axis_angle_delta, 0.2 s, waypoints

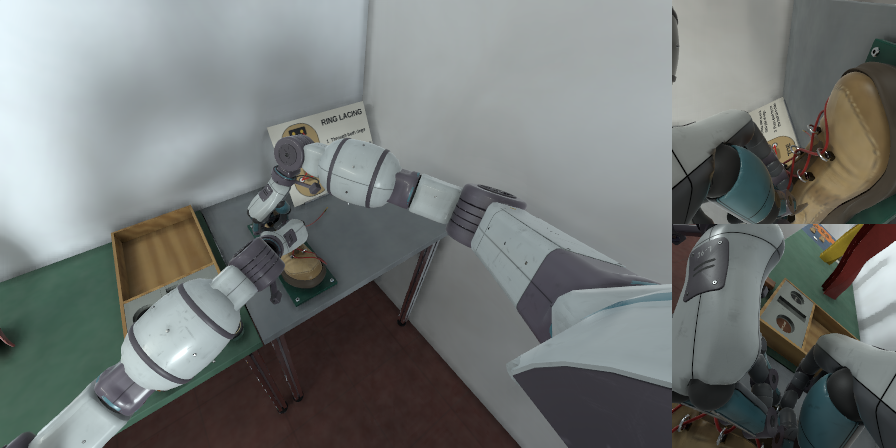R 713 -89 940, 14 -9 -99, -10 99 -11, 0, tips 25 49 133, 28 67 135, 9 54 82. L 682 -98 947, 79 17 -59, -26 96 -7, 0, tips 21 -47 154, 25 -68 155, 9 -55 84. Base. Head -23 45. Camera 122 -32 1536, 64 -28 -71, -40 -92 0

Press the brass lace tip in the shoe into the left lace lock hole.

right position: 0.0 0.1 0.0; rotation: 0.18 -0.46 0.87 0.1; thumb: 0.1 0.7 -0.3; index: 0.1 -0.7 -0.4; middle: 0.0 0.1 -0.3
left position: -0.3 -0.1 0.0; gripper: 0.4; thumb: 0.0 0.8 0.0; index: -0.1 -1.0 0.0; middle: 0.0 0.0 0.8
base: 0.0 0.0 0.0
head: 0.1 0.1
